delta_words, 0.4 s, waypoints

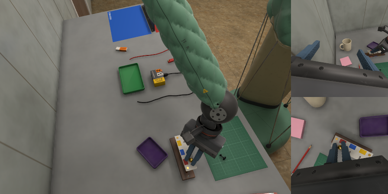R 84 603 180, -30 88 -36, -77 0 64, 13. L 282 393 -6, -95 24 -19, -9 36 93, 110. Camera 1471, -8 81 58, 100 10 0

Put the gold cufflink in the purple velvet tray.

R right 5 up 2 away 1 close 13 L right 0 tipaway 0
